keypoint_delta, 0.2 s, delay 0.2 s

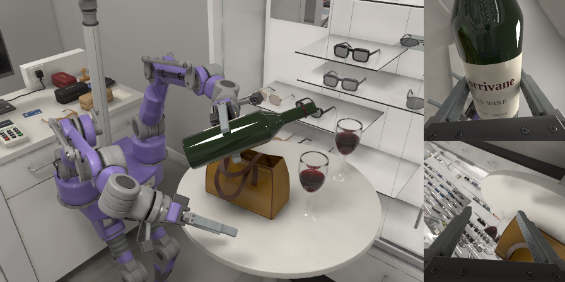R 4 617 624, 88 48 4, -37 61 70, 80. L 26 446 711, 3 1 -100, -30 -96 -2, 71. Camera 1803, -2 53 85, 100 3 0

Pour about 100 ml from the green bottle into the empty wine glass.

R499500500 L495515500511504500489489498
